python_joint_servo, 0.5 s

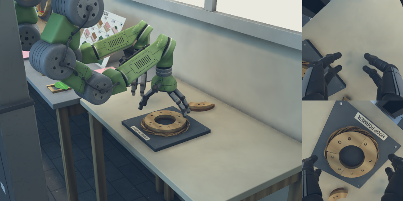R joints -4 -35 69 75 54 -140 -63, 410 -173 77, 1 0 -100, -51 86 0, 126, tips 19 -89 137, 18 89 136, -18 89 136, -18 -88 137. L joints -20 -9 56 62 119 150 7, 453 58 75, -9 1 -100, 65 76 -5, 55, tips 18 36 147, 18 -35 147, -18 -36 147, -18 35 147. Torso joints 694. Base. Camera -391 -1194 721, 53 73 -42, 81 -59 -2
right.servo_j([-0.077, -0.612, 1.208, 1.310, 0.936, -2.437, -1.096])
right.gripper.move(0.126)
right.move_thumb(0.019, -0.089, 0.137)
right.move_index(0.018, 0.089, 0.136)
right.move_middle(-0.018, 0.089, 0.136)
right.move_ring(-0.018, -0.088, 0.137)
left.servo_j([-0.344, -0.165, 0.970, 1.090, 2.079, 2.627, 0.131])
left.gripper.move(0.055)
left.move_thumb(0.018, 0.036, 0.147)
left.move_index(0.018, -0.035, 0.147)
left.move_middle(-0.018, -0.036, 0.147)
left.move_ring(-0.018, 0.035, 0.147)
torso.move(0.694)
base.move(0.000, 0.000, 0.000)

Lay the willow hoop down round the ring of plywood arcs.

right.servo_j([-0.155, -1.057, 1.503, 1.534, 1.070, -2.609, -0.884])
right.move_thumb(0.018, -0.100, 0.128)
right.move_index(0.018, 0.101, 0.130)
right.move_middle(-0.018, 0.101, 0.129)
right.move_ring(-0.018, -0.101, 0.129)
left.servo_j([-0.344, -0.160, 0.964, 1.089, 2.082, 2.623, 0.133])
